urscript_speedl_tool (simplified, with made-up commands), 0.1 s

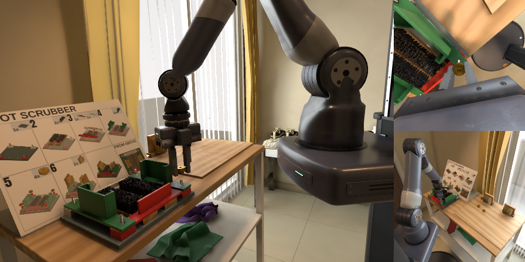R -56 228 615, 0 100 0, 87 0 50, 26. Base. Camera 314, -1 20 98, 100 6 0

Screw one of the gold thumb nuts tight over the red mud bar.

speedl(in_tool([-0.050, 0.000, 0.016, -0.03, 0.31, 0.00]), a=5)
rq_move(255)
set_base([0.000, 0.000, 0.00])
